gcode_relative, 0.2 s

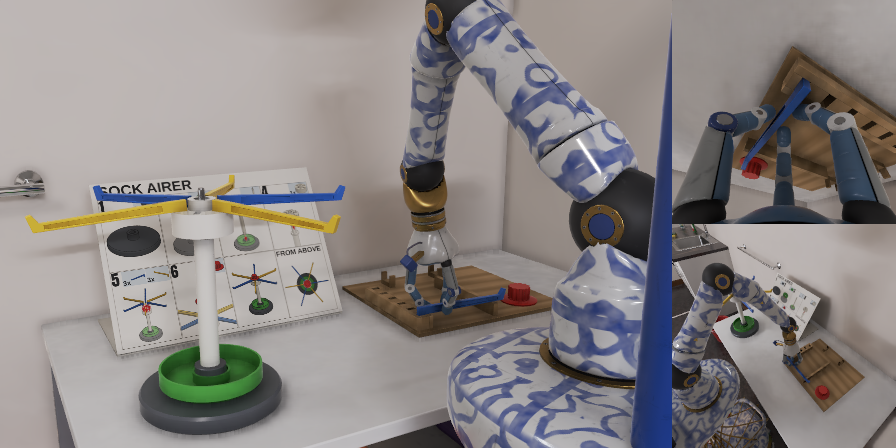R 459 -184 804, -5 -17 -98, 96 -29 0, 23, tips 0 -20 146, 17 10 147, -17 10 147. Base. Camera -266 741 1217, 72 -66 -22, -68 -73 -1

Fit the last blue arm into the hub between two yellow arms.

G91 G1 X0.0 Y0.0 Z0.0 A0.0 B0.0 C0.0 S15.0
M100 (thumb) 0.0 4.5 -0.7
M100 (index) -3.6 -1.6 0.4
M100 (middle) 3.6 -2.2 -0.2
